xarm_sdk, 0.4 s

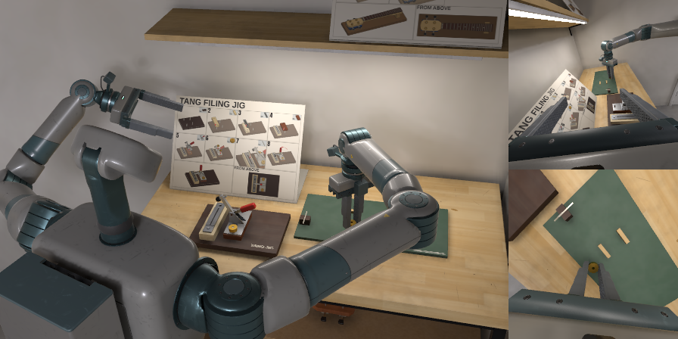R 706 -186 54, 0 0 -100, 85 -53 0, 23. L 609 326 304, 42 -84 -34, -90 -42 -8, 128. Base. Camera -518 -695 1114, 69 47 -55, 53 -85 -6
right.set_servo_cartesian([706.4, -186.4, 54.1, -179.8, 0.2, 58.2])
right.set_gripper_position(153)
left.set_servo_cartesian([609.2, 326.1, 303.6, -167.0, -69.7, -77.0])
left.set_gripper_position(850)
base.move(0.0, 0.0, 0.0)

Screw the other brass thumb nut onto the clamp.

right.set_servo_cartesian([711.9, -126.6, 70.2, -180.2, 0.0, 79.5])
right.set_gripper_position(111)
left.set_servo_cartesian([609.0, 326.0, 303.8, -166.8, -69.7, -77.2])
base.move(0.0, -0.2, 0.0)
